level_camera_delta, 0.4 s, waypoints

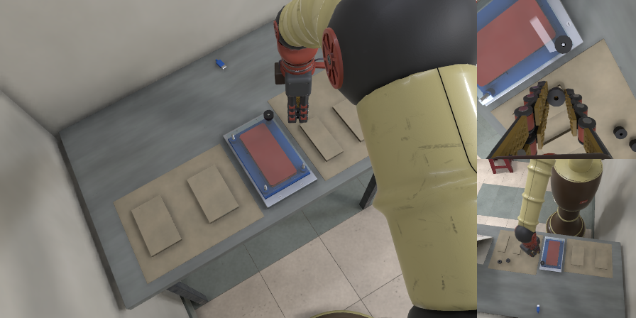R 38 808 504, 0 100 0, 3 0 100, 23. Base. Camera 900, -12 90 43, 99 13 0

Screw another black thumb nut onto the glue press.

R468500433499409501491 B500500500
